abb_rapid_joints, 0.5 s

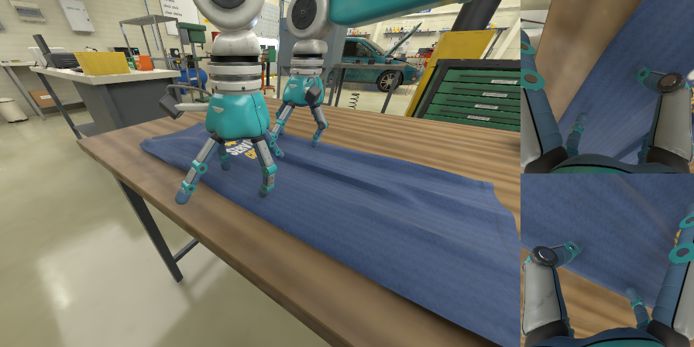R joints 86 25 -80 62 90 -81 10, 556 -88 32, 0 0 -100, 73 68 0, 80, tips 0 -47 123, 96 0 109, 0 47 123, -96 0 109. L joints 106 26 -106 99 -77 58 130, 395 29 30, -1 0 -100, 73 69 0, 81, tips 0 47 123, 96 0 109, 0 -47 123, -90 0 114. Torso joints 402. Base. Head 0 34. Camera 166 0 192, 82 0 -57, 0 -100 0
T_ROB_R: MoveAbsJ [85.8,25.4,-80.4,62.0,90.3,-80.7,10.0], vmax, fine, tool0;
T_ROB_R: g_MoveTo 80.1;
T_ROB_R: Set_thumb [0.0,-46.6,123.3];
T_ROB_R: Set_index [96.2,0.0,108.5];
T_ROB_R: Set_middle [0.0,47.0,122.9];
T_ROB_R: Set_ring [-95.8,0.0,109.0];
T_ROB_L: MoveAbsJ [106.0,26.3,-105.9,99.4,-76.8,57.7,130.2], vmax, fine, tool0;
T_ROB_L: g_MoveTo 80.9;
T_ROB_L: Set_thumb [0.0,47.1,123.0];
T_ROB_L: Set_index [96.1,0.0,108.5];
T_ROB_L: Set_middle [0.0,-47.1,123.3];
T_ROB_L: Set_ring [-90.0,0.0,113.9];
Set_torso [402.5];
Set_base [0.0,0.0,0.0];
Set_head [0.0,34.4];

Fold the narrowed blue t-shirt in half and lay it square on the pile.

T_ROB_R: MoveAbsJ [84.7,24.6,-80.7,61.2,89.5,-79.7,9.8], vmax, fine, tool0;
T_ROB_R: g_MoveTo 80.3;
T_ROB_R: Set_thumb [0.0,-46.3,123.3];
T_ROB_R: Set_index [96.7,0.0,108.7];
T_ROB_R: Set_middle [0.0,47.3,122.9];
T_ROB_R: Set_ring [-95.9,0.0,108.9];
T_ROB_L: MoveAbsJ [104.8,25.5,-106.8,98.7,-78.1,56.7,130.5], vmax, fine, tool0;
T_ROB_L: g_MoveTo 81.1;
T_ROB_L: Set_thumb [0.0,47.4,122.8];
T_ROB_L: Set_index [96.2,0.0,108.4];
T_ROB_L: Set_middle [0.0,-47.4,123.0];
T_ROB_L: Set_ring [-94.0,0.0,110.2];
